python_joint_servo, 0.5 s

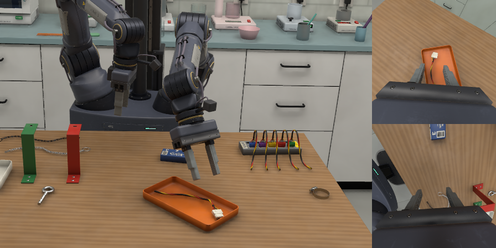R joints -31 39 6 80 -24 78 -39, 461 -5 136, -1 -9 -100, 99 -12 0, 62. L joints -15 60 -22 46 -28 51 50, 755 238 90, 48 32 -82, 56 -83 1, 47. Torso joints 427. Camera 1960 191 714, -92 -1 -38, -2 100 4
right.servo_j([-0.533, 0.676, 0.101, 1.398, -0.422, 1.368, -0.680])
right.gripper.move(0.062)
left.servo_j([-0.267, 1.044, -0.383, 0.809, -0.487, 0.891, 0.878])
left.gripper.move(0.047)
torso.move(0.427)

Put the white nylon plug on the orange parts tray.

right.servo_j([-0.533, 0.676, 0.101, 1.397, -0.422, 1.368, -0.681])
left.servo_j([-0.330, 0.949, -0.401, 0.911, -0.501, 0.909, 0.898])
left.gripper.move(0.050)
